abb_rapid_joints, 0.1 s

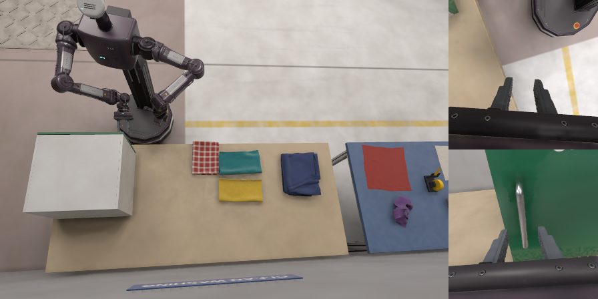R joints 81 -5 -136 98 24 -90 110, 474 118 1011, 95 18 -26, 19 -98 0, 46. L joints 92 80 -102 119 -79 0 29, 372 334 1021, -2 -9 -100, -99 17 0, 33. Torso joints 850. Base. Camera 1082 690 2686, -34 5 -94, -16 98 10
T_ROB_R: MoveAbsJ [80.9,-4.8,-136.2,98.0,23.7,-89.7,110.4], vmax, fine, tool0;
T_ROB_R: g_MoveTo 45.6;
T_ROB_L: MoveAbsJ [92.5,80.1,-101.9,118.9,-79.1,0.1,28.5], vmax, fine, tool0;
T_ROB_L: g_MoveTo 32.9;
Set_torso [850.2];
Set_base [0.0,0.0,0.0];

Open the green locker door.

T_ROB_R: MoveAbsJ [80.0,-4.1,-135.5,95.7,23.4,-87.1,109.8], vmax, fine, tool0;
